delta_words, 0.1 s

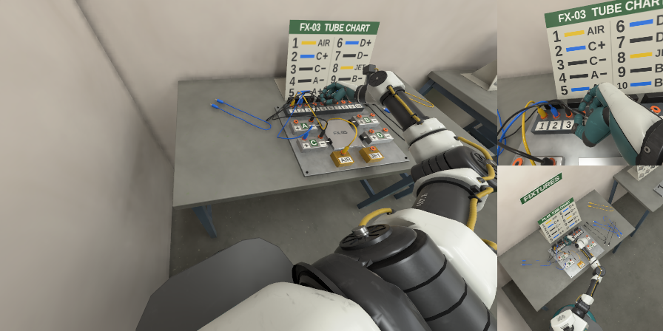R 327 407 605, -70 71 9, 9 -4 100, 2, tips 19 35 106, 19 57 109, 6 46 63, -10 44 55, -22 42 50. Base. Head -27 48. Camera 487, 6 84 55, 100 -7 0

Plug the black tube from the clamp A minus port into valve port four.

R right 1 up 3 near 8 tipnear 1 tipright 1 close 2t500509495i502490494m500500500r500500500l500500500
